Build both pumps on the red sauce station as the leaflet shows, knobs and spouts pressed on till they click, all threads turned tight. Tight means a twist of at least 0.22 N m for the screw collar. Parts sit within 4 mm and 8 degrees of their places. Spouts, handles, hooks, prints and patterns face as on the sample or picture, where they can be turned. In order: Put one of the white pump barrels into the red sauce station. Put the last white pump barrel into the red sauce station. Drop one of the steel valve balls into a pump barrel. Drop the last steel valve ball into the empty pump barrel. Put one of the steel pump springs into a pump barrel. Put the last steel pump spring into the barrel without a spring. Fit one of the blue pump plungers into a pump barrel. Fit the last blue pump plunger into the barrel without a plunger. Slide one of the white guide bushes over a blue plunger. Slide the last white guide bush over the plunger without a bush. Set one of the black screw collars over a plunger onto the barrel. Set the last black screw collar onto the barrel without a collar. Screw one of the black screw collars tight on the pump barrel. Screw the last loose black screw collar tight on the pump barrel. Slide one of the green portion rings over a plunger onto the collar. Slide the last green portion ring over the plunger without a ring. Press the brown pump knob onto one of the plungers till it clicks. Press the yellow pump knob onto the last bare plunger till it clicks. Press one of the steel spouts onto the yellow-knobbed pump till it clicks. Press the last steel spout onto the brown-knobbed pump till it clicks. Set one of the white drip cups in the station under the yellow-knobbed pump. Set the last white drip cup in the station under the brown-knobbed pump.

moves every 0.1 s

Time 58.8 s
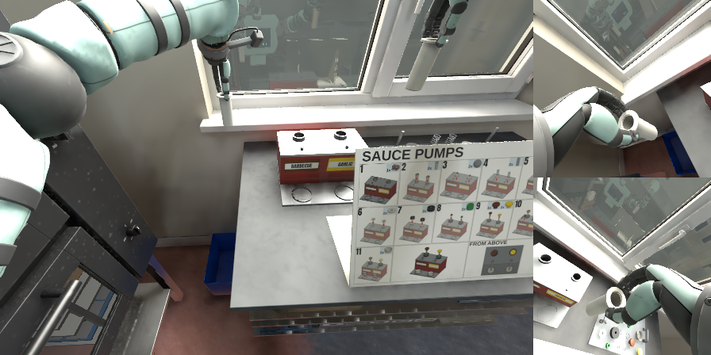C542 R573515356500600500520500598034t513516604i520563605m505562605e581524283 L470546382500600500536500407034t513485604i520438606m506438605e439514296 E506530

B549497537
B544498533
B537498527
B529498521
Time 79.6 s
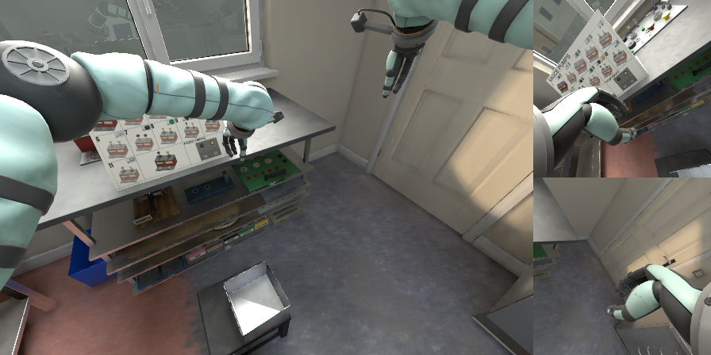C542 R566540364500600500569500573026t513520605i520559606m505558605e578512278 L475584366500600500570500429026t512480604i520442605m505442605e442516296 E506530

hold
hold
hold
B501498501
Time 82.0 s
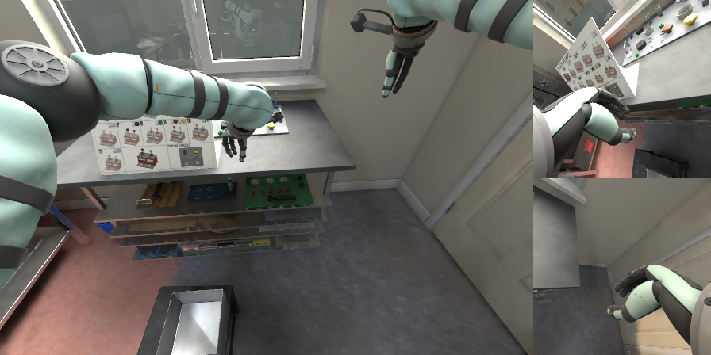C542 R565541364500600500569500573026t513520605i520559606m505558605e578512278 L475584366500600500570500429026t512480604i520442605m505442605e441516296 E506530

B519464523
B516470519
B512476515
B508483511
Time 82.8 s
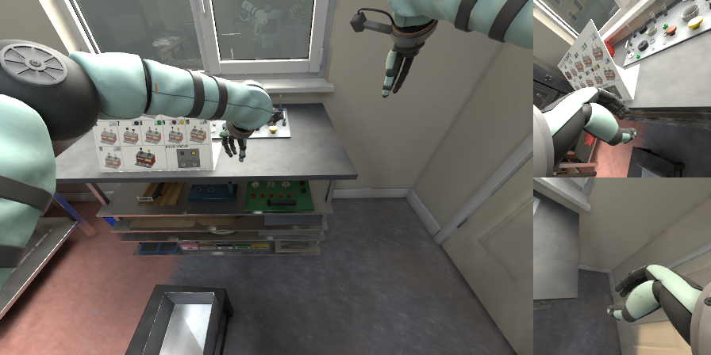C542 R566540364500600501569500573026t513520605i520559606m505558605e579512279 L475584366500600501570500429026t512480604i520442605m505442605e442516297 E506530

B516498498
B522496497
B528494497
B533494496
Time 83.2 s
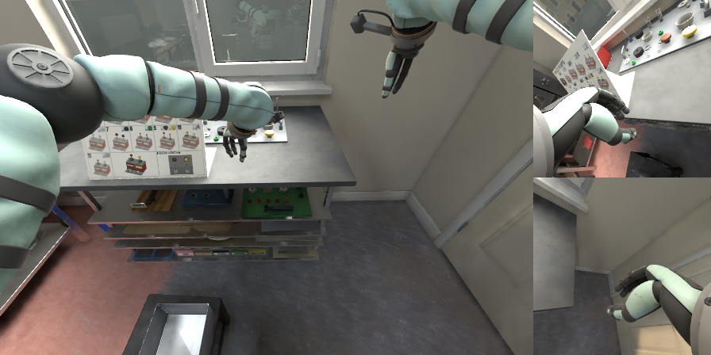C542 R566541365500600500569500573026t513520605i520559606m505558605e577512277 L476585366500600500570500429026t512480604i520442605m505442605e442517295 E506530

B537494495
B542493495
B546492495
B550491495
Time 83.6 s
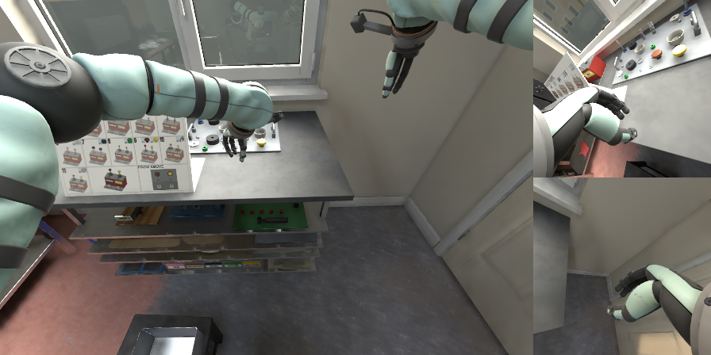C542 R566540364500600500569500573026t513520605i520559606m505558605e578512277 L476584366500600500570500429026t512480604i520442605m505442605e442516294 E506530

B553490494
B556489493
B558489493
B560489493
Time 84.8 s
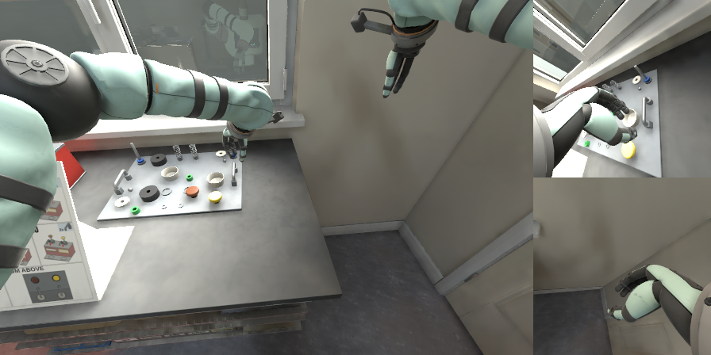C542 R566541364500600500569500573026t513520605i520559606m505558605e579512278 L475585366500600500570500429026t512480604i520442605m505442605e442516296 E506530

B548491494
B544492495
B540493496
B535494496
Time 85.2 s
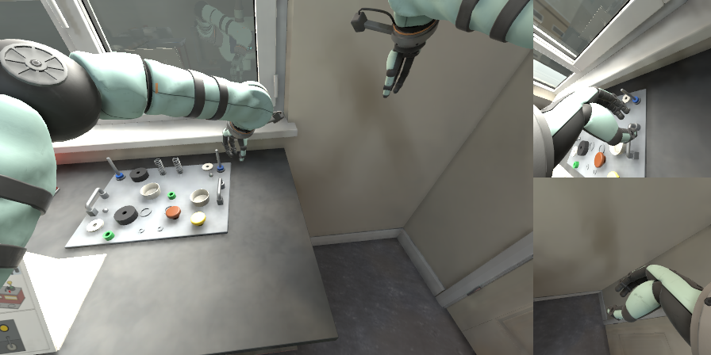C542 R566541364500600500569500573026t513520605i520559606m505558605e578512278 L475584365500600500570500429026t512480604i520442605m505442605e442516296 E506530

B530495496
B524496497
B519497498
B513498499
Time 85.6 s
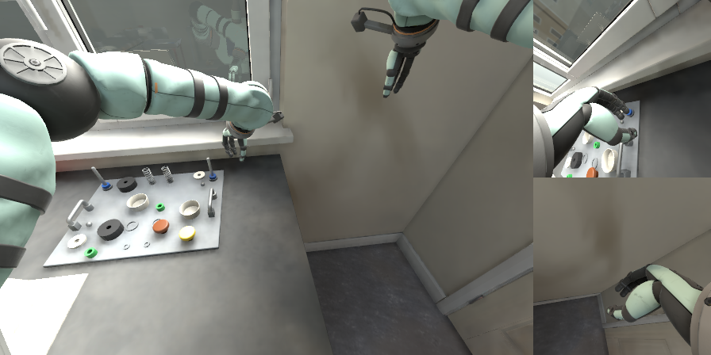C542 R566540364500600500569500573026t513520605i520559606m505558605e578512277 L475584365500600500570500429026t512480604i520442605m505442605e442516295 E506530

B507498499
hold
hold
hold
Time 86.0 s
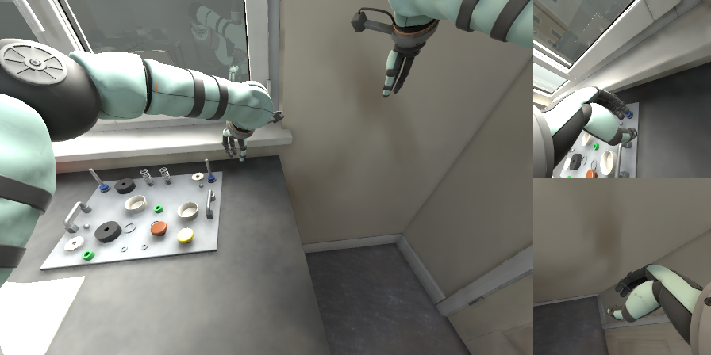C542 R566540364500600500569500573026t513520605i520559606m505558605e579512278 L475584366500600500570500429026t512480604i520442605m505442605e442516296 E506530

hold
hold
hold
hold
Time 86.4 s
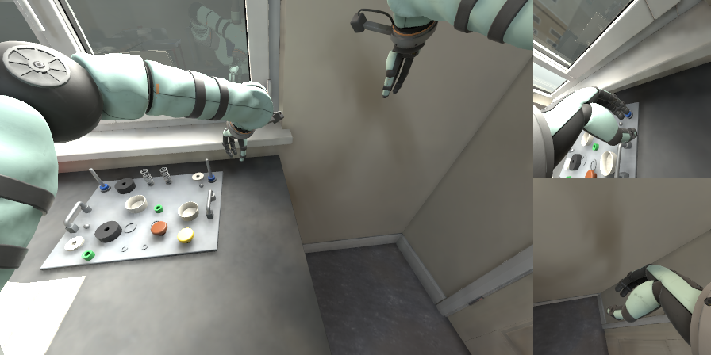C542 R566541364500600500569500573026t513520605i520559606m505558605e578512278 L475585366500600500570500429026t512480604i520442605m505442605e442516296 E506530

hold
L491492499
L482488500
L478492500500498500500
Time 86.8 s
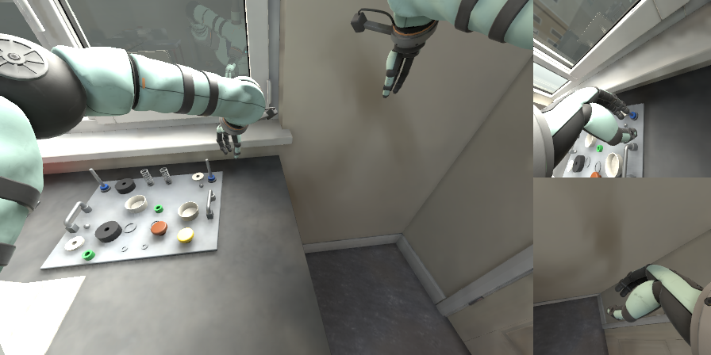C542 R566540364500600500569500573026t513520605i520559606m505558605e578512278 L471582366500600500571500429026t512480604i520442605m505442605e439515296 E506530

L475499500500495500500
L469504501500490500500
L464508502500486500500
L465511502500484500500
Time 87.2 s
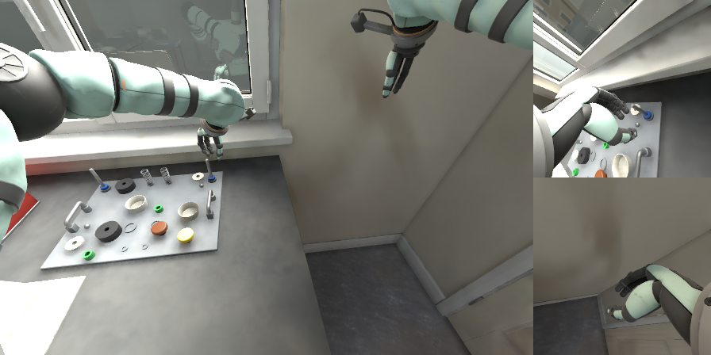C542 R566540364500600500569500573026t513520605i520559606m505558605e578512278 L459584367501600500580500439026t512480604i520442605m505442605e433515296 E506530

L468514501500485500500
L473517501500488501500
L478521500500491501500
R500499498 L482530500500491500500
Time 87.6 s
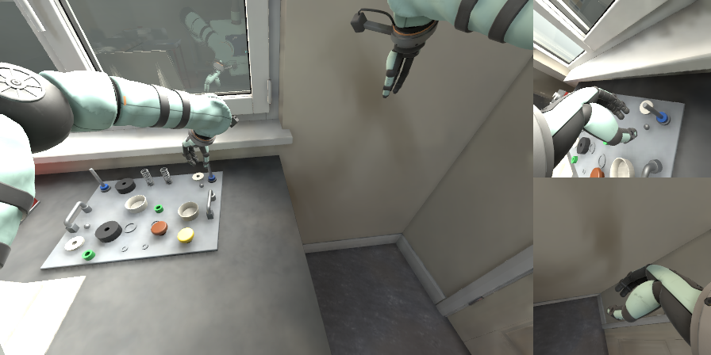C542 R566540364500600500569500573026t513520605i520559606m505558605e579512278 L446594368500600500590500457026t512480604i520442605m505442605e431520297 E506530

L485537500500490500500e501531510
L490535499500492500500e503531510
L496526499501494500500e505524507
L499512499
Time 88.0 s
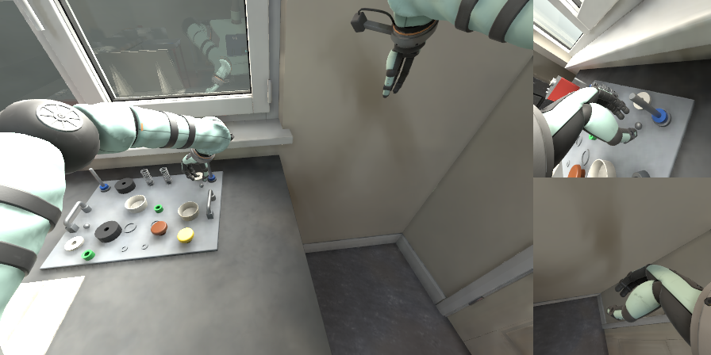C542 R566540364500600500569500573026t513520605i520559606m505558605e579512278 L442607368500600500594500467026t512480604i520442605m505442605e431530300 E506530

L500503498
L500498498500500500500
hold
L500499499
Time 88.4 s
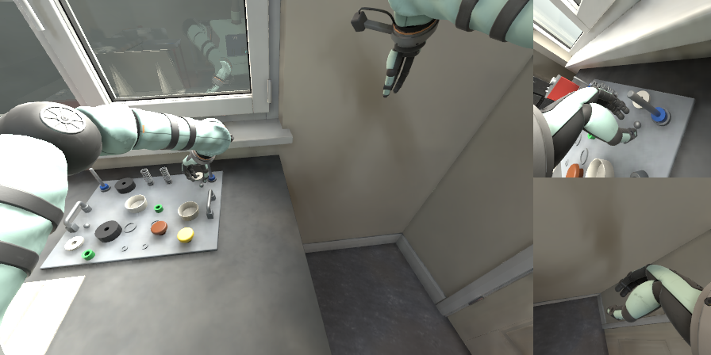C542 R566540364500600500569500573026t513520605i520559606m505558605e579512278 L442608368500600500595500468026t512480604i520442605m505442605e431531301 E506530

L499506499
L499513499
L500514499
L500511499t500498500i500502500m500503500
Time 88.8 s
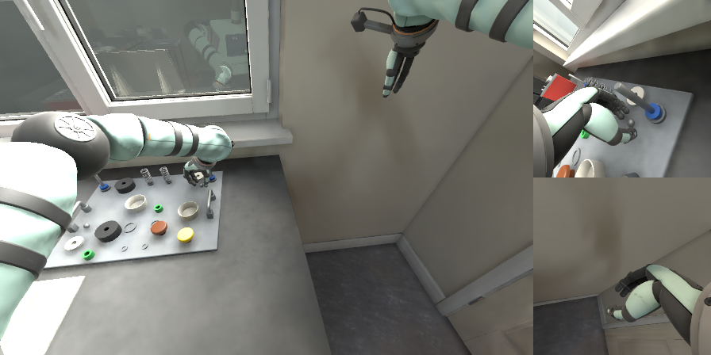C542 R566540364500600500569500573026t513520605i520559606m505558605e579512278 L442613369500600500595500468026t512480604i520442605m505442605e432535301 E506530

L500505499t500496500i500504500m500505500
L500501498500499500500m500505500
L500499498500500500500t500496500i500504500m500506499
Lt500496500i500504500m500506499
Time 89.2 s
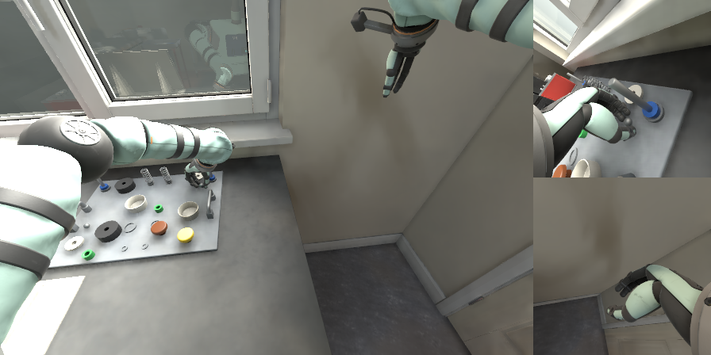C542 R566540364500600500569500573026t513520605i520559606m505558605e579512278 L442615369500600500595500468016t512476604i520446605m505448605e432536302 E506530

Li500504500m500505500
L499498499t500496500i500504500m500504500
Lt500496500i500504500m500504500
Lt500496500i500504500m500505500
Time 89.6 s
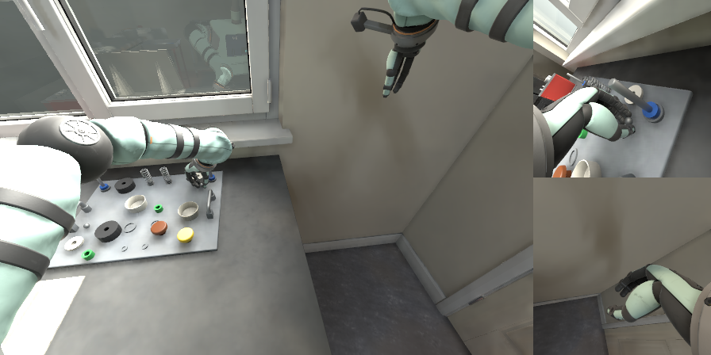C542 R566540364500600500569500573026t513520605i520559606m505558605e579512278 L442615369500600500595500468009t512473605i521450605m505453605e432536302 E506530

Lt500501500i500505500m500505500
Lt501496499i499501500m500501500
R499499499 L500497498t501491497i499502499m500501498
R493505501 L500486498t501486496i498503498m499502497
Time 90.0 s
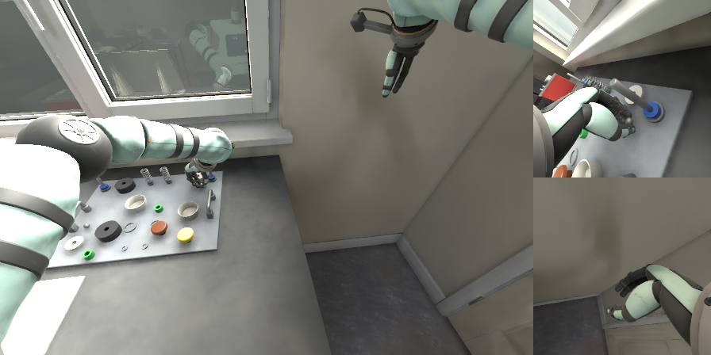C542 R565540364500600500569500573026t513520605i520559606m505558605e578512278 L442615369500600500595500468008t513473605i520451606m506454605e432536302 E506530

R485513504 L500472499t501488497
R479522507500501500500 L501459499i499507498m500505498
R476531508 L502450498t501491497
R477536507500501500500 L504447499i499508497m500504499
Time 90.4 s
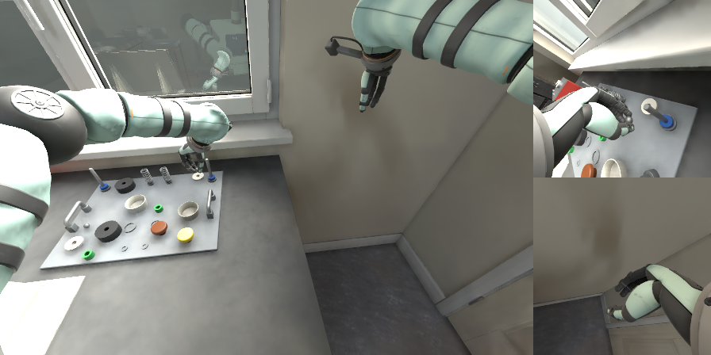C542 R556552368500600500570500572026t513520605i520559606m505558605e573516282 L442596369500600500595500468005t513470604i521450606m506455604e430526299 E506530

R480540506 L507446499
R485542505501501500500 L512447499
R489543503 L515448500e518483495
R492543501500501500500 L517456500500501500500
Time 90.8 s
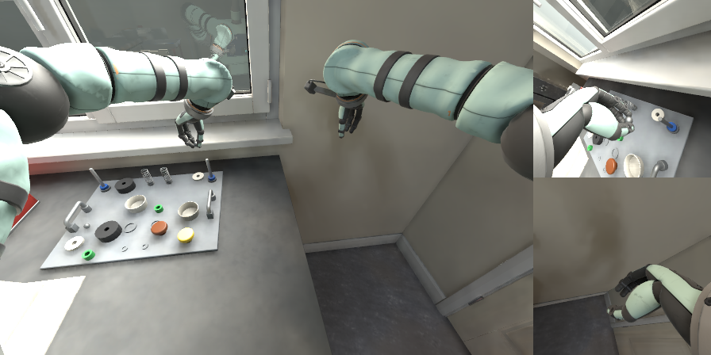C542 R550569371500600500571500571026t513520605i520559606m505558605e569525287 L447576369500600500595500468005t513471604i521451605m505455604e433516296 E506530

R495541500 L517465499500502501500
R498533499500501501500 L516473499500507501500
R499523499 L515478500500513500500
R500511498501501500500 L516480499500516500500
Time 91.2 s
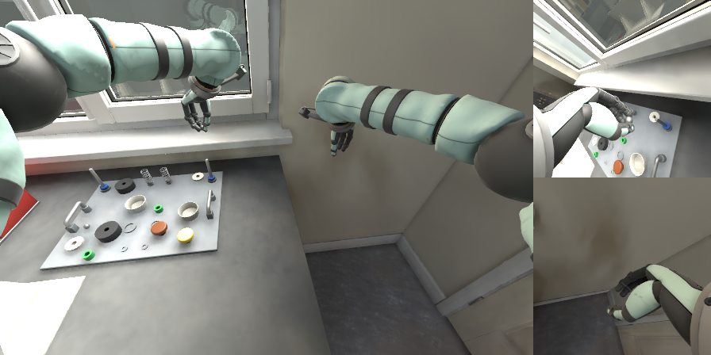C542 R548586371500600500572500570026t513520605i520559606m505558605e568533288 L455563370500600500589500455005t513471604i521451605m505455604e437512294 E506530

L518481499500517500500
L518484499501515499500
L517487499501512500500
L523485500500513500500
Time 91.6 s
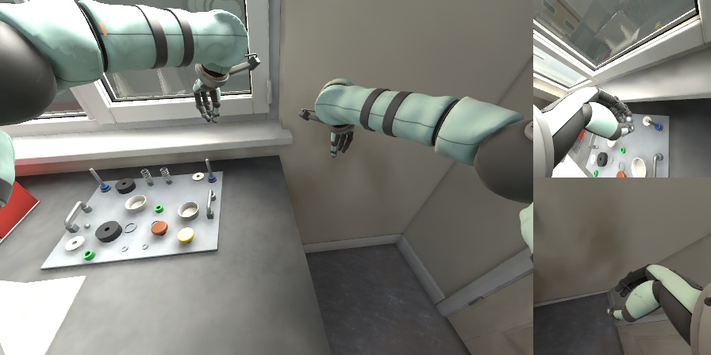C542 R548586371500600500572500569026t513520605i520559606m505558605e569533289 L463556370500600501577501436005t513471604i521451605m505455604e437509293 E506530

L530481501500515500500
L534478501500517500500
R500498498 L536477500500518499500
L536477500500518499500
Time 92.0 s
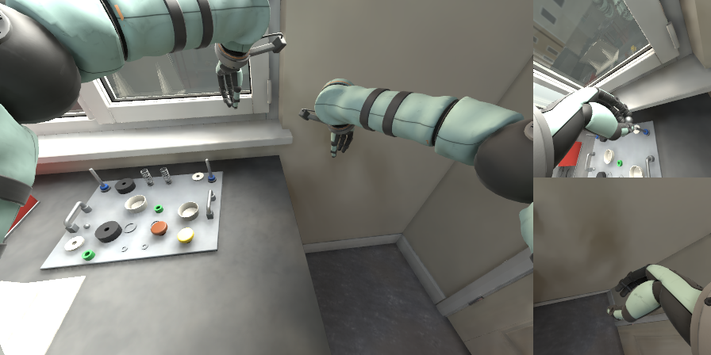C542 R548586371500600500572500569026t513520605i520559606m505558605e568533289 L476549371500600500561500420005t513471604i521451605m505455604e443509293 E506530

L534477501501517500500
L528481501501514500500
L521486500500510500500
L510493499500505500500m500502499
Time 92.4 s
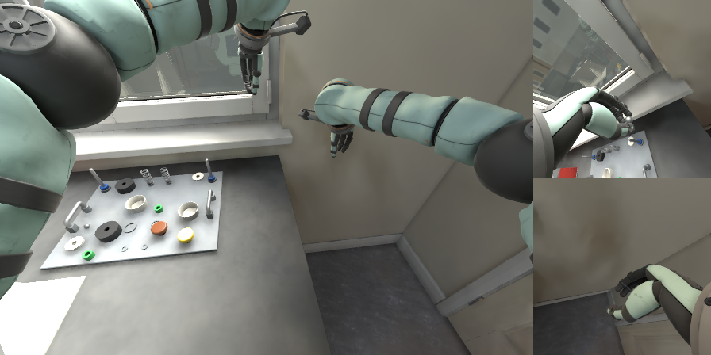C542 R548586371500600500572500569026t513520605i520559606m505558605e568533289 L490540372500600500541500409005t513471604i521451605m505455604e452510292 E506530

L502497498
L499499497501500499500
hold
hold
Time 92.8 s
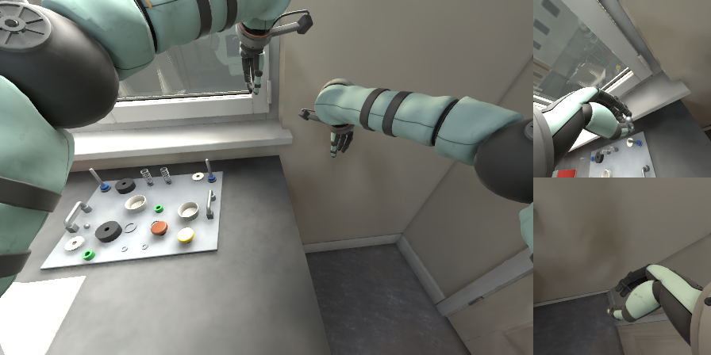C542 R548586371500600500572500569026t513520605i520559606m505558605e568533289 L490540372500600500541500409005t513471604i521451605m505455604e452510292 E506530

hold
hold
hold
R501498498
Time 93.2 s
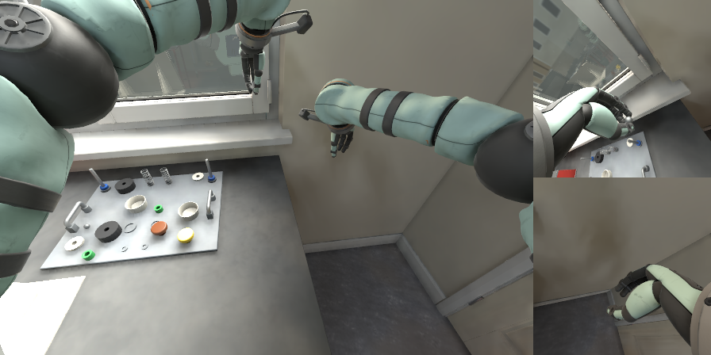C542 R548586371500600500572500569026t513520605i520559606m505558605e568533289 L490540372500600500541500409005t513471604i521451605m505455604e452510292 E506530

hold
hold
hold
B500500503
